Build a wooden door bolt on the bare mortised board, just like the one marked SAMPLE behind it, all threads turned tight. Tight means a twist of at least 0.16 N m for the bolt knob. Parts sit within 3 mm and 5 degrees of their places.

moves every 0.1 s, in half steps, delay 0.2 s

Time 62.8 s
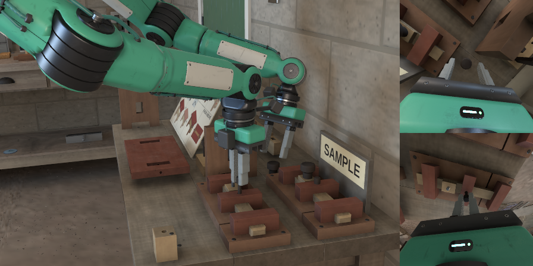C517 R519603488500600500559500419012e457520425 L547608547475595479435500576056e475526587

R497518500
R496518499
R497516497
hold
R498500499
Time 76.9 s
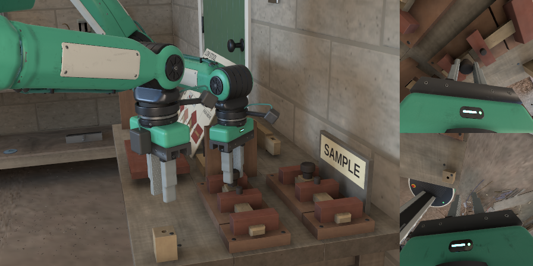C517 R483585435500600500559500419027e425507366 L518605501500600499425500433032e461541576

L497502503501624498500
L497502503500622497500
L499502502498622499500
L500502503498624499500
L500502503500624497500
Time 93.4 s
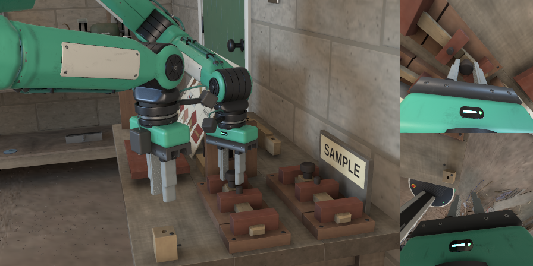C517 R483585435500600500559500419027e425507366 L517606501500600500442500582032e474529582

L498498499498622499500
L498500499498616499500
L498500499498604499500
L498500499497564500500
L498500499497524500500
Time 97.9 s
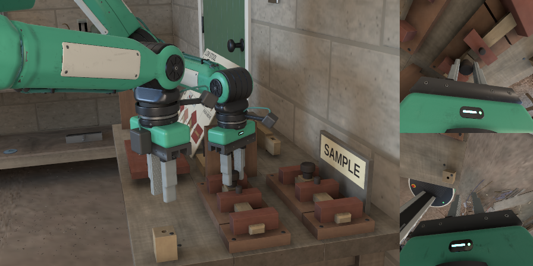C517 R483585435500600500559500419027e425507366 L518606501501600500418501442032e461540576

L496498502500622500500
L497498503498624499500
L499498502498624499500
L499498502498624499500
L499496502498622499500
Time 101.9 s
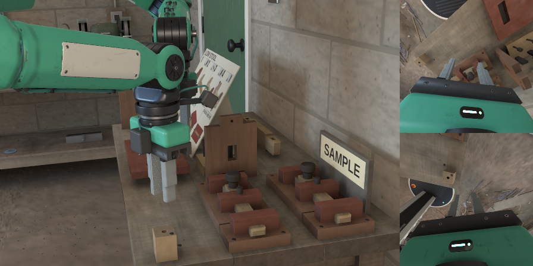C517 R483585435500600500559500419027e425507366 L488580508500600500552500586055e479514600

hold
hold
hold
hold
hold
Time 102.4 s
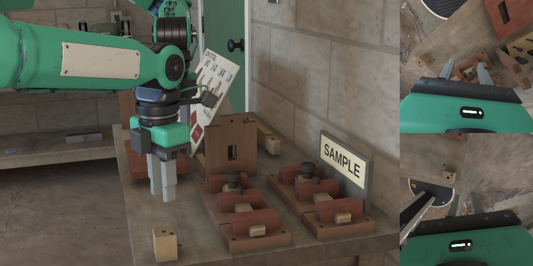C517 R483585435500600500559500419027e425507366 L488580508500600500552500586055e479514600

done
